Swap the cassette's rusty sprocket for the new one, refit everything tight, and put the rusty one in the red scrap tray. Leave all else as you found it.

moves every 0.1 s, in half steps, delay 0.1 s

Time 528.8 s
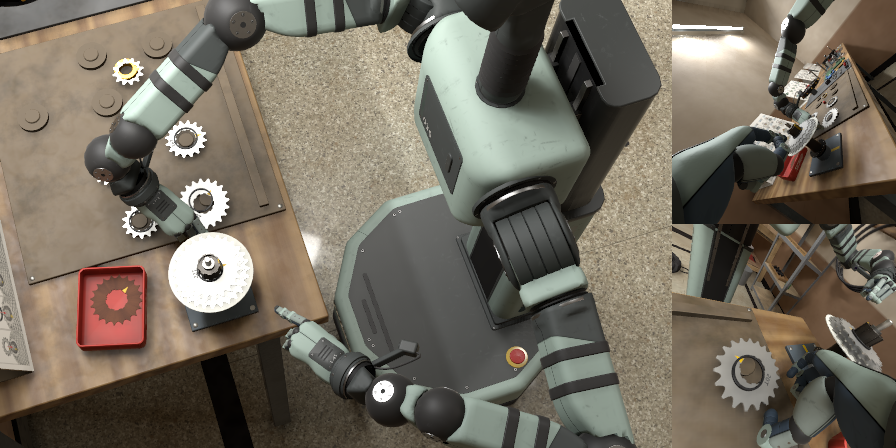C568 R446895410508599513575503434031t513510591i513569591m505537563r492534556e472818457 L493865352462588529570548446000t527435579i524411604m505466554r492469549e594839304

Li500497498
Li500497498
Li500497498
Li500497498
R503498506 Li501497498
Li501497498
Li501496498
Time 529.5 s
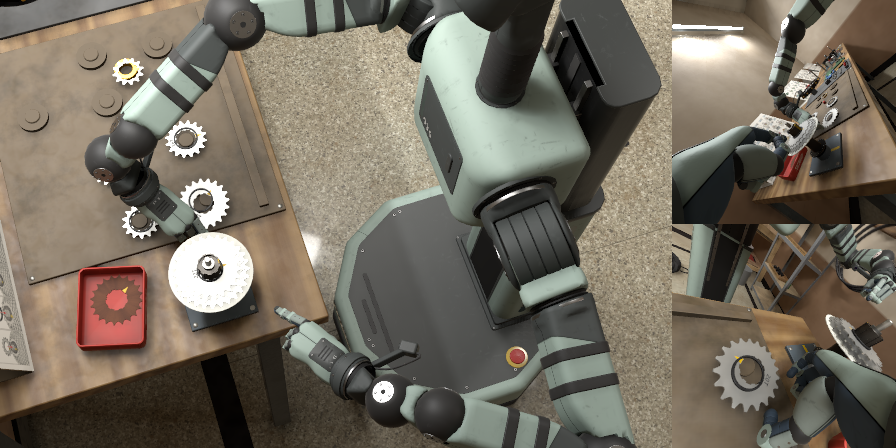C568 R446895410508599513575503434031t513510591i513569591m505537563r492534556e472818458 L493865352462588530570548446000t527435579i524411604m505466554r492469549e594839304

R502500502
hold
R500502502 Li500497498
R499506504 Li500497498
R499510504 Li500497498
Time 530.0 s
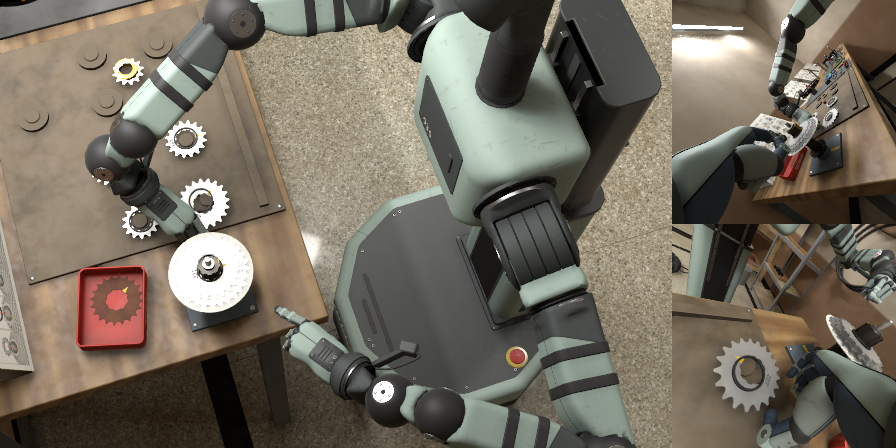C568 R446896410508599513575503434031t513510591i513569591m505537563r492534556e472819457 L493865352462588530570548446000t527435579i524411604m505466554r492469549e594839304

R501510504 Li500497498
R503508504 Li500497498
R503506506 Li501497498
R505504507 Li501496498
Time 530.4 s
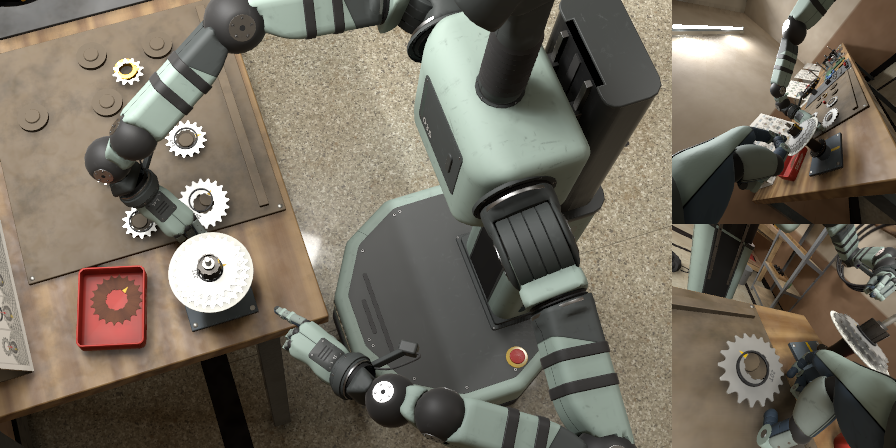C568 R446898411508599513575503434031t513510591i513569591m505537563r492534556e472820457 L493865352462588529570548446000t527435579i523411604m505466554r492469549e594839304

R505500507
R505498507
R505498507 Li500497498
R505498505 Li500497498
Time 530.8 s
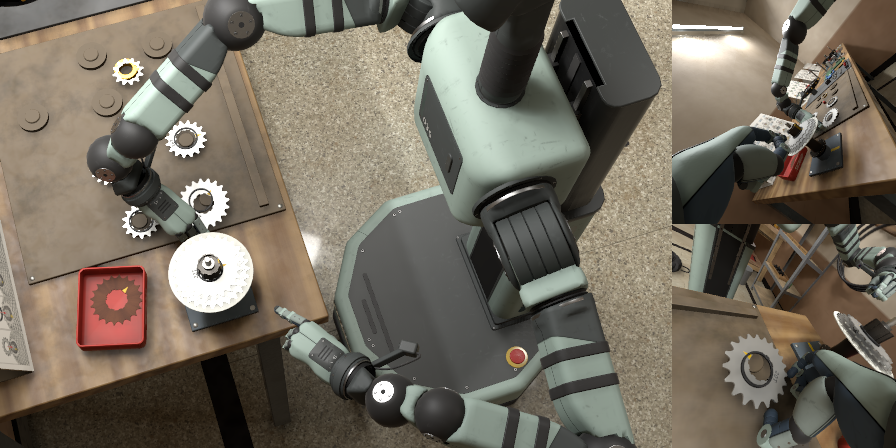C568 R446898412508599513575503434031t513510591i513569591m505537563r492534556e471819459 L493865352462588529570548446000t527435579i524411604m505466554r492469549e594839304

Li500497498
Li501497498
Li501497498
Li501497498
R503496504i500499500 Li500496498
R503494504
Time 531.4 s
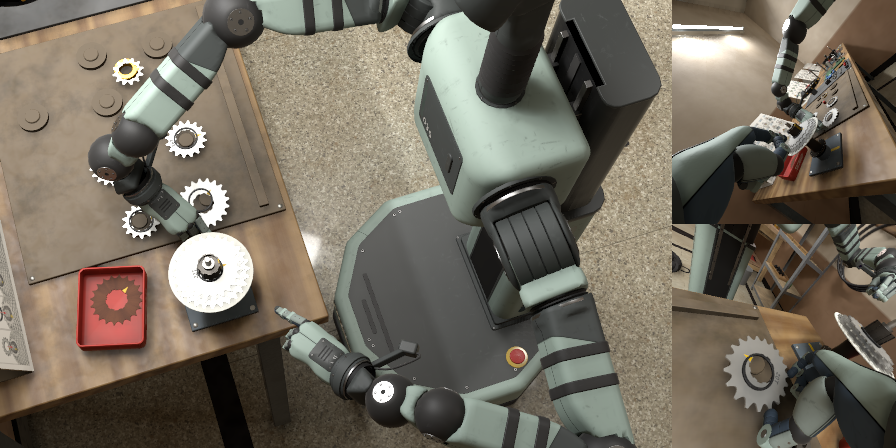C568 R447898412508599513575503434031t513510591i513570591m505537563r492534556e471819459 L493865352462588530570548446000t527435579i524411604m505466554r492469549e594839304

R505492505
R505492505
R505494507
R505496505
